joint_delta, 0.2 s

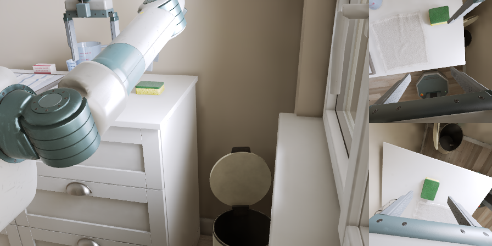R joints 108 11 -106 36 -59 93 -74, 798 -138 964, -1 19 -98, -99 -15 -2, 110. L joints 118 8 -91 82 -63 97 -105, 571 -45 1038, 0 0 -100, 0 -100 0, 128. Torso joints 529. Camera -414 -595 1292, 88 25 -40, 26 -97 -4

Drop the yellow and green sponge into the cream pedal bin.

R493496499497505490556500
